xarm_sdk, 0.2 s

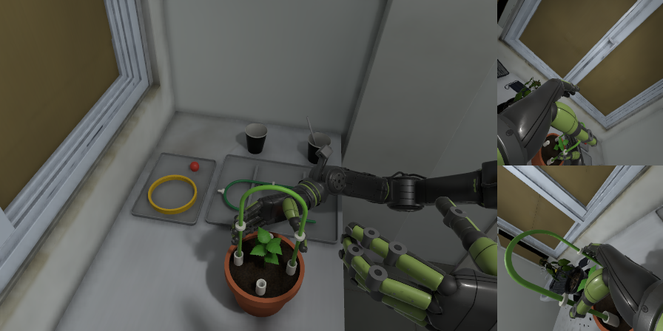R 550 -221 217, 33 94 2, 94 -33 -5, 96, tips 2 -17 118, 24 112 119, 3 110 121, -14 113 116, -28 116 94. L 471 -39 497, 25 -96 -10, -97 -25 -5, 96, tips 15 12 123, 21 -106 124, 4 -106 125, -13 -107 122, -28 -104 102. Base. Camera 671 154 781, -14 -71 -69, -99 15 4
right.set_servo_cartesian([549.5, -220.7, 217.0, -70.6, -87.2, -38.5])
right.set_gripper_position(850)
right.move_thumb(1.8, -16.8, 118.3)
right.move_index(24.4, 112.1, 119.3)
right.move_middle(3.3, 109.8, 121.0)
right.move_ring(-14.4, 113.0, 116.0)
right.move_little(-28.2, 115.8, 93.5)
left.set_servo_cartesian([471.5, -39.2, 497.0, -153.3, -83.3, -102.0])
left.set_gripper_position(850)
left.move_thumb(15.0, 12.0, 123.1)
left.move_index(21.1, -105.6, 124.2)
left.move_middle(4.0, -106.2, 125.3)
left.move_ring(-12.6, -106.9, 121.5)
left.move_little(-28.2, -104.4, 102.2)
base.move(0.0, 0.0, 0.0)

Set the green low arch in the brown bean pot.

right.set_servo_cartesian([549.6, -221.0, 217.7, -75.3, -86.9, -33.8])
right.move_thumb(0.8, -5.2, 121.6)
right.move_index(24.1, 107.5, 120.9)
right.move_middle(2.8, 105.7, 121.8)
right.move_ring(-15.3, 108.4, 117.6)
right.move_little(-27.8, 117.3, 92.7)
left.set_servo_cartesian([471.4, -39.4, 496.9, -152.5, -83.3, -102.8])
